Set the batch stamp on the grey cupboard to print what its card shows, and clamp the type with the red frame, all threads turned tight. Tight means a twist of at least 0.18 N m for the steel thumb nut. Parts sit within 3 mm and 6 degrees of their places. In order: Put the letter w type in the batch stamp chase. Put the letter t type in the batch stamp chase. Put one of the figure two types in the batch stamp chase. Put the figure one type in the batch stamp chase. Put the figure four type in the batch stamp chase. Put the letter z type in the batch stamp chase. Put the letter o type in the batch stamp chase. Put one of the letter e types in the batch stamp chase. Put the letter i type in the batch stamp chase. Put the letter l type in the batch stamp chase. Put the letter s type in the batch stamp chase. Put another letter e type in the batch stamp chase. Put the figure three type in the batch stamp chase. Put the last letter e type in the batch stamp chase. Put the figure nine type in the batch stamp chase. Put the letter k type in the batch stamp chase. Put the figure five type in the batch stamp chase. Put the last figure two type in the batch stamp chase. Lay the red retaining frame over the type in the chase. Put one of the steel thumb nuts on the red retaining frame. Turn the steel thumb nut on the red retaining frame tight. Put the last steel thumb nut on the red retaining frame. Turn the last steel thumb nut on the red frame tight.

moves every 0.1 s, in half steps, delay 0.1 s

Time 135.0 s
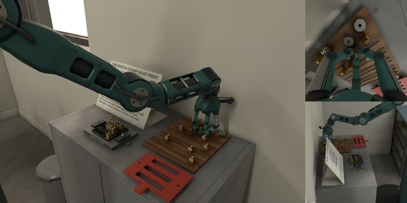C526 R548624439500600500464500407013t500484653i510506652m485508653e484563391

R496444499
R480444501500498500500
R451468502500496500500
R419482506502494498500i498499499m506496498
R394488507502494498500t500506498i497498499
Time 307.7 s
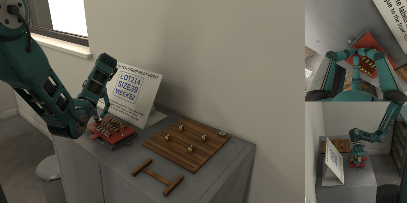C526 R440619459501600500592499462013t500485652i513508652m487508653e437586394

R500500498500496500500
hold
R500502500
R502510500
R502518500500508500500
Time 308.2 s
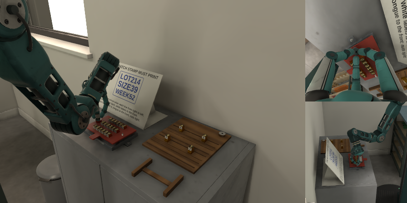C526 R440619459500600500596500473013t500485652i513508652m487508653e438585396

R500514500500546500500
R500510500500590500500
R500510500500614500500
R500510500500618500500
R498510500500620500500i499500500
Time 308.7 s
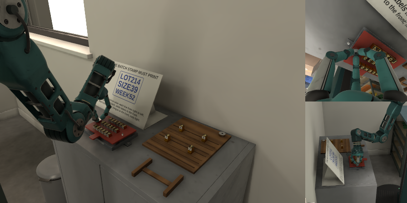C526 R440620459500600500570500429013t500485652i513508652m487507652e435588389

R500508502500610500500
R500500502502572500500
R500492502502522498500
R500492502500460498500
R500494500500412500500
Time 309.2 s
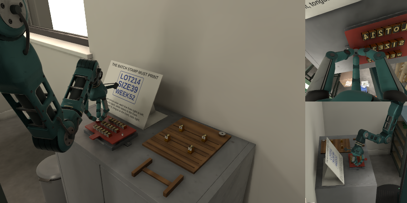C526 R440620459500600500506500400013t500485652i513507652m487507653e430591383

R500498500500388500500
R502500500500384500500
R502500502500384500500
R502500502500390502500
R500508502500430502500
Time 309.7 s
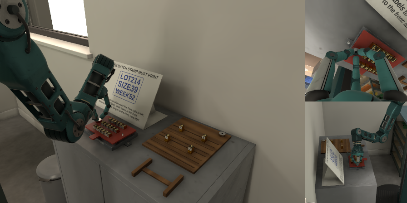C526 R440619459501600500583499444013t500485652i513507652m487508653e436587391

R500516500500480500500
R500514498500542500500
R500512500500590500500
R500512502500614500500
R498512504500620500500m498501502
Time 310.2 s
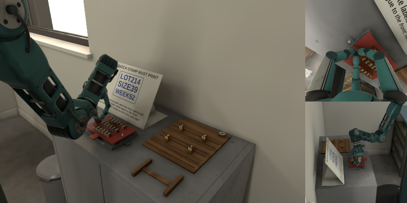C526 R441620459500600500584500445011t500485652i513507652m489506651e436587392

R498512504500620500500m497501502
R499510504502614500500
R499502504502574498500t500499501m497502503
R499494504502524498500
R499494504502462498500m496502503
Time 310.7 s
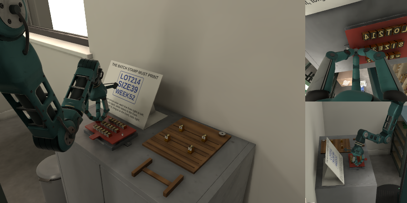C526 R440620458500600499507499400012t500485652i513507652m489507651e430591384

R502494500502412500500m500500499
R502496498500388500500
R502498500500384500500
R502500502500382500500m501500500
R502502502502390502500
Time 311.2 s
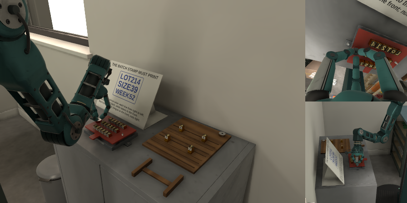C526 R440619459501600499569499428014t500485653i513507652m487508652e434589389

R500508502502430502500
R500516500500480500500
R500512500498542500500
R500510500498590500500t500501499
R500510500500614500500
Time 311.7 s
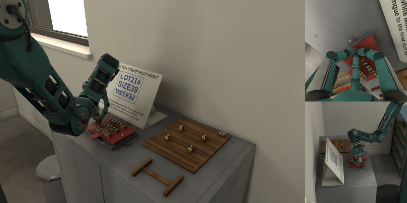C526 R440620459500600500592500462013t500485653i513507652m487507652e437586394

R500510500500620500500
R498510500500620500500
R498508500502612500500i501500501
R500500502502574498500
R500494502502524498500
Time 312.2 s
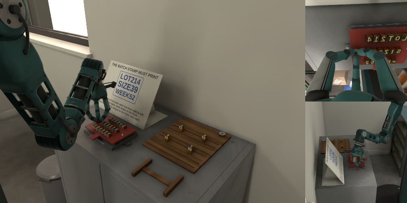C526 R440620459500600499518499402012t500485652i512507652m488507652e431591384

R500492502500462500500
R500494500500412500500
R502496500502388500500
R502500500502384500500
R502500502500384500500
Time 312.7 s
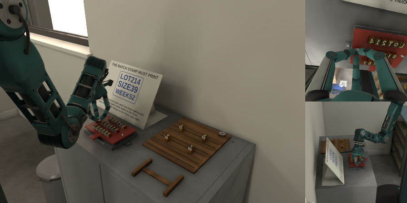C526 R440619459500600499544499410013t500486652i513508653m487507653e433590387

R500500502500390500500
R500498502500428502500
R500498500500472502500
hold
hold
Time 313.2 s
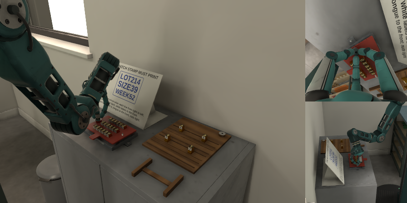C526 R440619459500600500596500473013t500486652i513508653m487507653e438585396

hold
R500510502
R500518502500508500500
R500516500500546500500
R500512498500588500500
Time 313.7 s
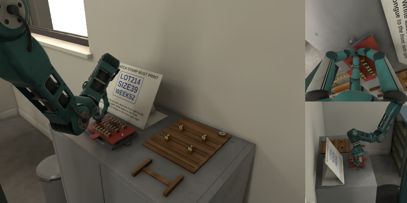C526 R440620459500600500596500471013t500486652i513508653m487508653e437585395

R498510500500612500500
R498510500500618500500t500499501i500500499
R498510502500620500500
R498510502500612500500
R500510502502572500500
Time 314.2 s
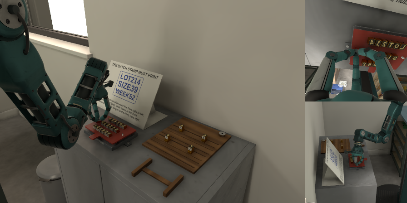C526 R440620459500600500535500406012t500486652i513508652m488507652e432590385

R502510502500530498500
Rt500497502i499499501
Rm499501501
R502508502t500493502i502501501m496502501
R502500502t500487501i507504500m491505500
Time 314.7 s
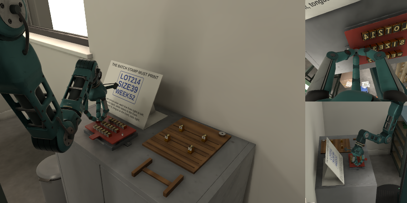C526 R440620459500600500504500400012t500487652i513507652m487507652e430591383

R500494502500494500500t500486501i508505500m490506500
R500492500500456502500t500492500m494504500
R500494498500414500500t500500499i502501500m499501500
R502496498500390500500t500504499
R502498500500386500500m502499500
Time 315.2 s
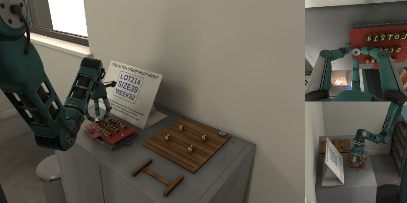C526 R440619459500600500534500406033t500474653i520512652m479512653e432590385

R502500502500386502500
R499502504500394502500
R499508504500432502500
R500514500500472500500
R500516498
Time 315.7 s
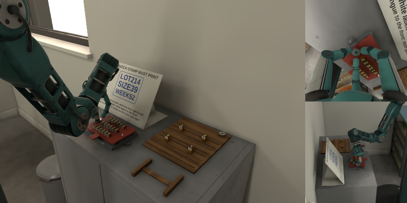C526 R440620459500600500595500468028t500478652i520511652m481511652e437586395

R500512498
R500508500
hold
hold
Rt500504500i496498500m504498500
hold
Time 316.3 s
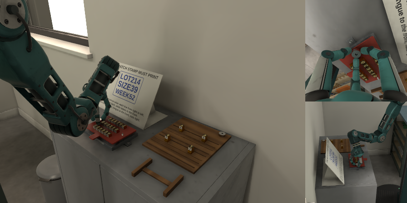C526 R440622459500600500595500470028t500478652i519511652m481511652e437586395

Rt500504500m500500501
Rt500504499i495497498m504498498
Rt500512494i484491491m515491492
Rt500520488i475485483m525486483
Rt500522487i473484481m526485482
Rt500519490i476486485m523487485
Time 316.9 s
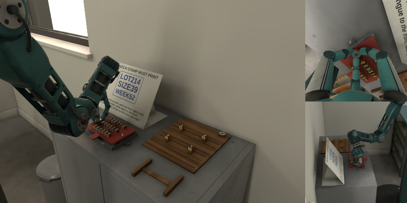C526 R440623459500600500595500470020t500482652i516509651m484509651e437586394

R502500500500524500500t500519490i475485484m524486485
R502500500500564500500t500520489i474485482m525486483
R500500500500588500500
R500500500502590500500t500518490i478487485m523487485
R500500500502574500500t500520489i476485483m525485483
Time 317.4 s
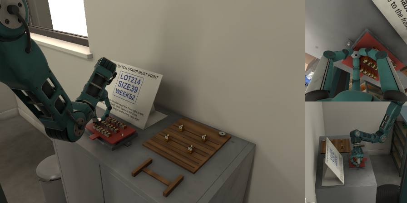C526 R440623459500600499578499437019t500482651i515509651m484509651e435588390

R500500500502552500500
R500500500500534500500
R500500500500524500500
R500500500500516500500
hold
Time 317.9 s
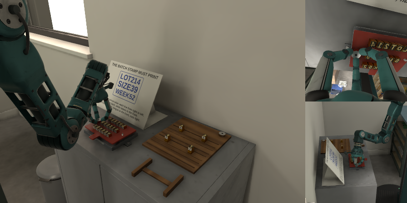C526 R440623459500600500544500410019t500482651i515509651m484509651e432590385

hold
hold
Rt500511495i487492493m514492493
R498498500t500499500i499500500m501500500
R498496500i501500500m499500500
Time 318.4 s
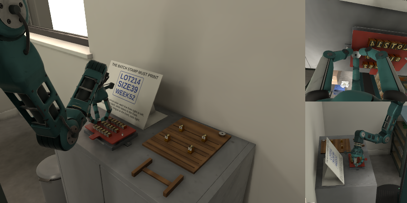C526 R440623459500600500542500409020t500482651i515509651m484510651e432590384

R498494500t500499500
R500492500
R500490500
R500492500
Ri501500500
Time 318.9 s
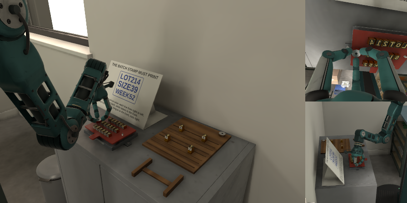C526 R440621459500600500541500409023t500480652i516509651m483510651e432590385

Rt500499501i502501501m499501501
Rt500498501
Ri502501501
Rm499501500
hold
R500500498500482500500
R500502498500450500500
R502504500500424500500
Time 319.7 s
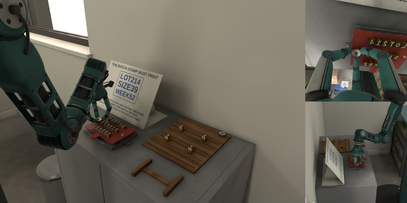C526 R440621459500600500545500411027t500478653i519511652m481511652e432590385

R502504502500416500500
R500506502500434500500
R500508500500466500500
R500508500
hold
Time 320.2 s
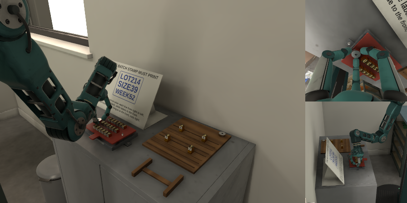C526 R440622459500600500585500448027t500478653i519511652m481511652e436587391

hold
Ri501501501m500500501
hold
hold
hold
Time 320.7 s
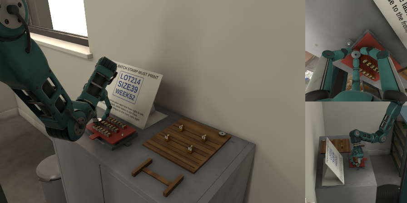C526 R440622459500600500586500449027t500478653i519511652m481511652e436587391

Rt500505500i496498500m504498500
hold
Rt500505500i495497500m505497500
Rt500502499i498499499m502499499
Rt500511494i488493493m512493493
Rt500519490i478487486m523487486
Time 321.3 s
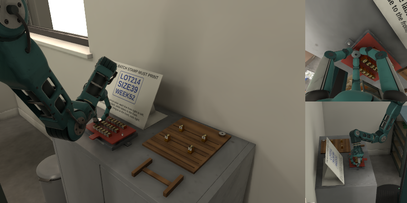C526 R440622459500600500586500449022t500481654i517510653m483510653e436587391

Rt500524486i472484480m529483480
Rm528484481
R500502500500500500500t500523487
hold
R500500500500510500500
R500500500500530500500
R500500500500542500500
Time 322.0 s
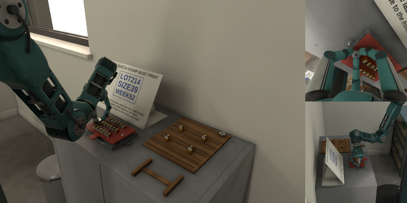C526 R440623459500600500585500447019t500482652i515509652m484509652e436588391

R500500500500542500500
R500500500502536500500
R500500498502526500500
R500500500500516500500
R500500500500510500500
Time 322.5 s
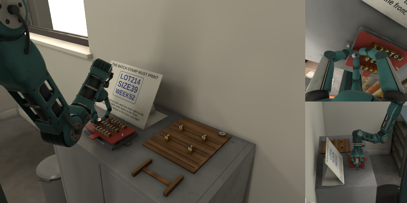C526 R440623459500600500566500425019t500483652i515509652m484509652e434589387

R500500500500506500500
hold
hold
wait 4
Rt500512495i485492492m515492492
Rt500501500i499500500m501500500
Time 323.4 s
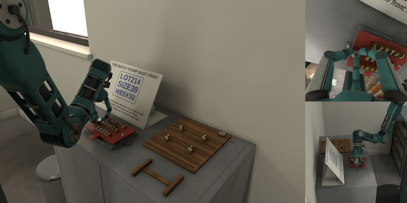C526 R440622459500600500561500421020t500482652i516509652m484509652e433590387

Rt500499500i501500500m499500500
R500500500t500499500i501501500m499501500
Rt500499499i501501499m499501499
Rt500499499
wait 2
R500498500
R500496500
R500492500
R500490500
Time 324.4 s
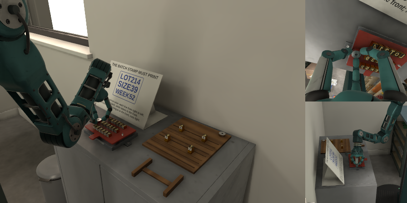C526 R440622459500600500561500421025t500480652i518510651m482510651e433589387

R500492500t500499501i501500501m499500501
hold
Rt500499501
Rt500499500
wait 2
R500490500t500498500i502501500m498501500
R504480499500502500500
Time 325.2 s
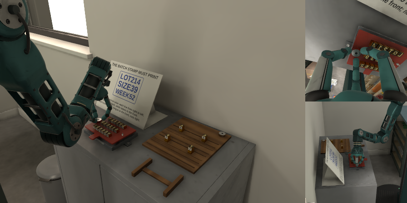C526 R440621459500600500561500421027t500478652i519511652m481511652e434589387

R526476489500510500500
R553478479498518500500
R587480465498530502500
R612484458498542502500
R625488453496550501500
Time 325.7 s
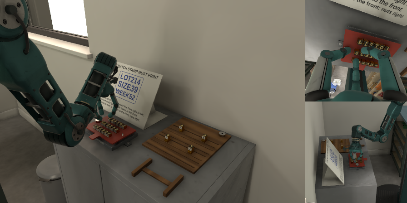C526 R450615455499600499550500414031t500476652i521512652m479512652e437589387

R627490456496552501500
R628492458496554501500
R628494462498554500500
R629494466498556500500
R631496468498556498500
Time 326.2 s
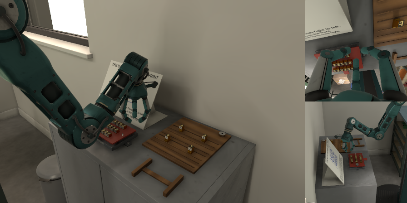C526 R483613444496600498506498400031t500476652i521512652m479512652e448587384

R632496475498556498500
R634496479498554498500
R633496485501552496500
R635498487501550494500
R634500491501548494500
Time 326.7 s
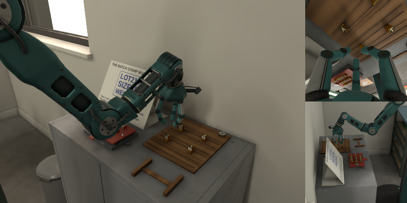C526 R517612437495600499457497410031t500476652i521512652m479512652e464580386

R634500495499546494500
R627502498499540494500
R617504503501534494500
R592510504501524496500
R566516502501516496500
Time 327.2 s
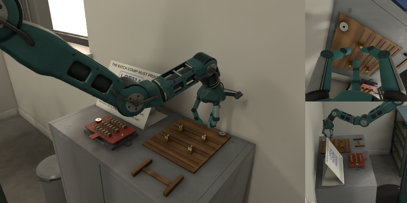C526 R551613435498600500426498432031t500476652i521512652m479512652e482564391

R532528502501508496500
R510536503
R498528504
hold
hold
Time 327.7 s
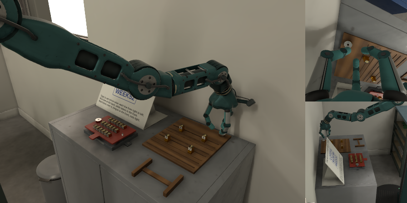C526 R560619435500600500421500438031t500476652i521512652m479512652e489555393

hold
hold
R500508500e500510500
R500518500e500520500
R500524500e500524500
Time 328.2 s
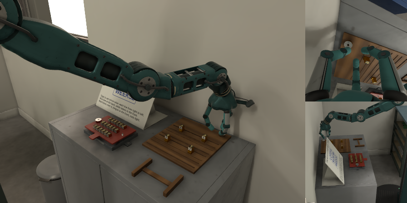C526 R560620435500600500421500438031t500476652i521512652m479512652e488556393

Re500516500
R500504500
hold
hold
hold
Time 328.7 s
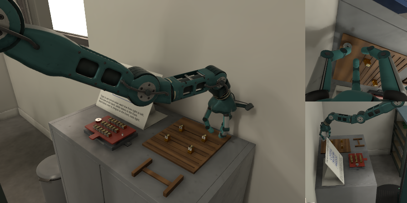C526 R560623435500600500421500438031t500476652i521512652m479512652e488559393

Rt500495500
Rt500486501
Rt500486501
Rt500485501
Rt500485500
Rt500485499
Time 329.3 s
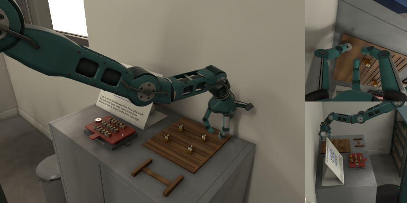C526 R560623435500600500421500438041t500461653i521512652m479512652e488559393

hold
hold
Rt500498500
Rt500497499
Rt500496499
hold
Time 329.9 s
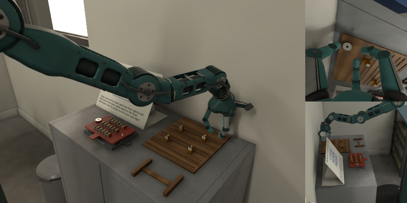C526 R559623435500600500421500438051t500446652i521512652m479512652e488560393

R502500502t500497500
R504504502
R504510502t500500501
R502518502t500502501
R502520502t500504501
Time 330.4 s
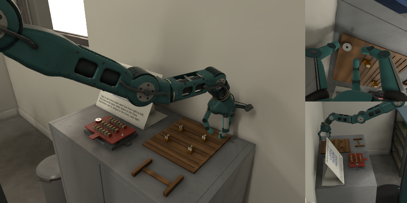C526 R560624435501600501421501438052t500444653i521512652m479512652e488560393

R502514502t500505500
R500506500
Rt500500498
Rt500497499
hold
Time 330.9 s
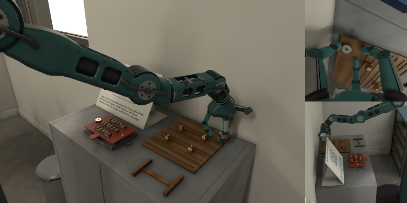C526 R560627435500600500421500438049t500449652i521512652m479512652e489559393

Rt500495500
R502500502t500505501
Rt500514501
hold
hold
Rt500505500
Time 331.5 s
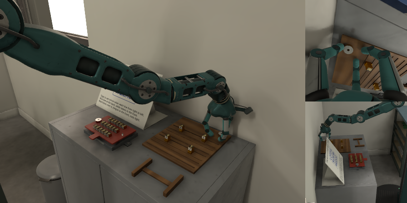C526 R560627435500600500421500438045t500456653i521512652m479512652e489558393

Rt500506500
Rt500506500
Rt500506500
hold
hold
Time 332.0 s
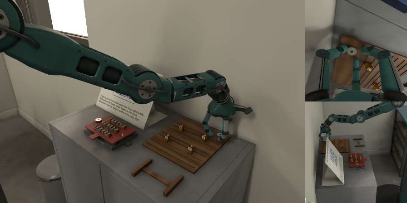C526 R560627435500600500421500438038t500466653i521512652m479512652e489558393

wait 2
R500502500
hold
R500502500
Rt500502500
Rt500505499
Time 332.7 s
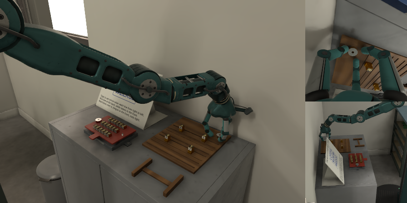C526 R560627435500600500421500438036t500469653i521512652m479512652e489558393

Rt500507499
Rt500508499
Rt500507499
Rt500506499
Rt500505499
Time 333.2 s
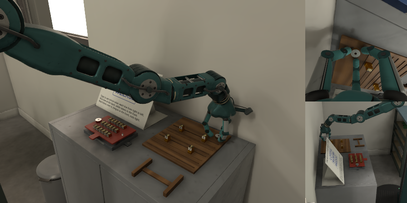C526 R560627435500600500421500438030t500478652i521512652m479512652e489558393

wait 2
Rt500501500
Rt500501501i498499500m502499500
Rt500503501i496498500m504498500
Rt500503501
Rt500499500i500500499m504498500
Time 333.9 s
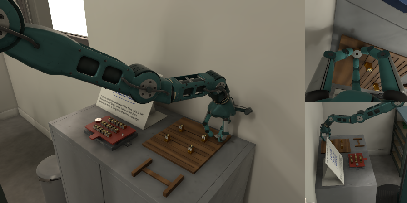C526 R560627435500600500421500438026t500482652i520511653m481511652e489558393

Ri501500500m504498500
Rm502499500
Rt500506498i494497498m504498498
Rt500509497i491495496m506497496
hold
